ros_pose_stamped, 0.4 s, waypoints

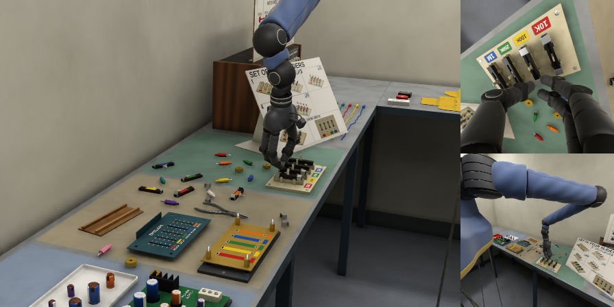R 458 -546 912, -9 -18 -98, 86 48 -17, 5, tips 0 -15 177, 15 15 178, -15 11 177. Base. Camera 902 998 1465, -18 -93 -32, -98 18 2
pose: {position: {x: 0.4584, y: -0.5465, z: 0.9116}, orientation: {x: 0.500, y: 0.860, z: -0.100, w: 0.006}}
gripper: {position: 0.0052}
thumb: {thumb_x: 0.0000, thumb_y: -0.0150, thumb_z: 0.1766}
index: {index_x: 0.0152, index_y: 0.0147, index_z: 0.1782}
middle: {middle_x: -0.0152, middle_y: 0.0107, middle_z: 0.1767}
base: {forward: 0.0000, left: 0.0000, turn_left: 0.000}

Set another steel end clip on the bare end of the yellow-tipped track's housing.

pose: {position: {x: 0.4581, y: -0.5466, z: 0.9072}, orientation: {x: 0.501, y: 0.859, z: -0.103, w: 0.013}}
gripper: {position: 0.0000}
thumb: {thumb_x: 0.0000, thumb_y: -0.0127, thumb_z: 0.1757}
index: {index_x: 0.0152, index_y: 0.0082, index_z: 0.1757}
middle: {middle_x: -0.0152, middle_y: 0.0122, middle_z: 0.1767}
